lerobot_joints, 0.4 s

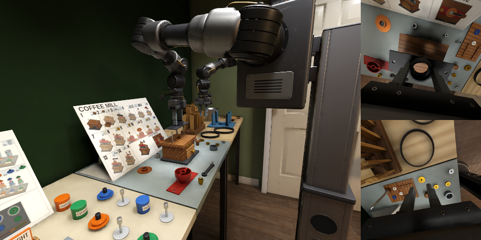R joints 106 39 -122 105 -66 6 58, 511 -310 1031, 0 0 -100, -99 -11 0, 29. L joints 103 1 -111 96 -68 11 15, 488 18 1048, 0 0 -100, 18 -98 0, 55. Torso joints 854. Base. Camera -33 698 1227, 58 -79 -19, -81 -59 -4
{"right_j1.pos": 106.1, "right_j2.pos": 38.9, "right_j3.pos": -122.3, "right_j4.pos": 105.3, "right_j5.pos": -65.8, "right_j6.pos": 6.3, "right_j7.pos": 57.7, "right_grip.pos": 27, "left_j1.pos": 103.0, "left_j2.pos": 1.0, "left_j3.pos": -111.4, "left_j4.pos": 95.9, "left_j5.pos": -67.7, "left_j6.pos": 10.6, "left_j7.pos": 15.2, "left_grip.pos": 50, "t1.pos": 853.9, "forward.pos": 0.0, "left.pos": 0.0, "turn_left.pos": 0.0}

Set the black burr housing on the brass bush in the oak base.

{"right_j1.pos": 106.1, "right_j2.pos": 39.0, "right_j3.pos": -122.3, "right_j4.pos": 105.5, "right_j5.pos": -65.8, "right_j6.pos": 6.2, "right_j7.pos": 57.8, "right_grip.pos": 27, "left_j1.pos": 100.9, "left_j2.pos": 0.4, "left_j3.pos": -112.4, "left_j4.pos": 94.4, "left_j5.pos": -66.9, "left_j6.pos": 9.1, "left_j7.pos": 14.3, "left_grip.pos": 41, "t1.pos": 854.0, "forward.pos": 0.0, "left.pos": 0.0, "turn_left.pos": 0.0}
